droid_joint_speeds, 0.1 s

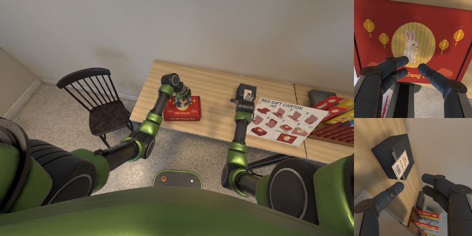R joints 13 4 95 -11 -70 22, 631 -419 946, 78 -52 -34, 29 -19 94, 30, tips 0 -24 145, 12 23 147, -12 23 146. L joints -17 21 80 37 -86 114, 580 -2 924, 0 0 -100, 7 -100 0, 16, tips 0 17 146, 12 -16 146, -12 -16 147. Torso joints 709. Base. Camera 97 3 1694, 44 3 -90, 7 -100 0

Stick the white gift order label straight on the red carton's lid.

[-0.01, -0.05, -0.54, -0.23, 0.97, 0.21, 0.76, 0.000, 0.000, 0.000, 0.000, 0.000, 0.000, 0.000, 0.000, 0.000, 0.00, 0.00, 0.00, 0.00, 0.00, 0.00, 0.87, 0.000, 0.000, 0.000, 0.000, 0.000, 0.000, 0.000, 0.000, 0.000, -0.001, 0.000, 0.000, 0.00]
